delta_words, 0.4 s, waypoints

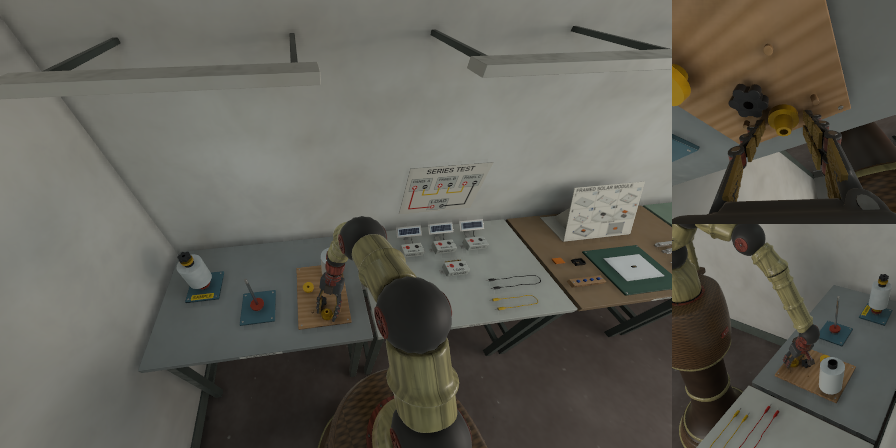R -36 1062 481, -15 90 -40, 94 0 -35, 62. Camera 1103, 0 73 69, 100 0 0

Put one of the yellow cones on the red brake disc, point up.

R right 0 close 23
